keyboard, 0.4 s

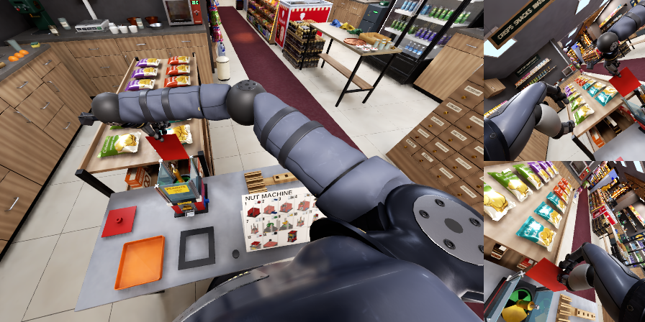R -295 412 433, 12 99 4, -6 -3 100, 0, tips 15 39 125, 25 52 126, 6 52 125, -10 43 56, -22 41 51. L -514 263 124, -1 82 57, 2 57 -82, 35, tips 15 -22 124, 24 -71 125, 7 -71 125, -10 -40 66, -22 -39 59. Base. Head -27 52. Camera 824, 0 79 61, 100 0 0

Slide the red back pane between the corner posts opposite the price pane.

R> d4 f2 w4 q2 j3 L> x1
